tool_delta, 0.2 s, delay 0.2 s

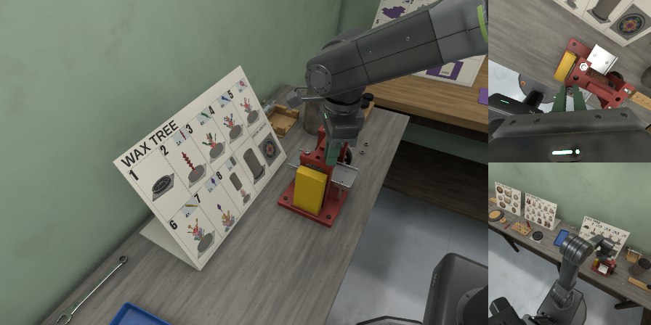R 163 446 472, 0 100 0, -1 0 100, 12. Camera 626, -3 69 72, 100 5 0

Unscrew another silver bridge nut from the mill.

R500500500500500451494
